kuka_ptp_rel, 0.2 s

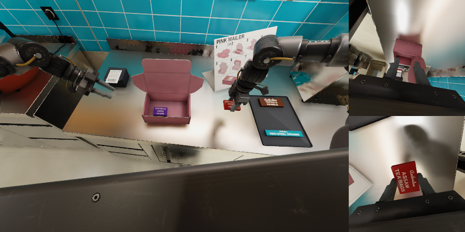R joints 96 49 -112 112 -72 -3 73, 463 -342 114, 0 0 -100, -98 18 0, 54. L joints 83 48 -90 81 -63 36 31, 553 254 178, -10 -70 -70, 99 -14 0, 39. Torso joints 834. Base. Camera 117 -7 651, 50 -5 -86, -11 -99 0

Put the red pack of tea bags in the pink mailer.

R: PTP_REL {A1 0.97, A2 -8.28, A3 0.33, A4 -0.07, A5 0.08, A6 1.23, A7 6.50}
R: GRIP(44.3)
L: PTP_REL {A1 0.32, A2 0.12, A3 0.10, A4 0.17, A5 -0.26, A6 0.14, A7 0.16}
SET_torso({t1 -3.4})
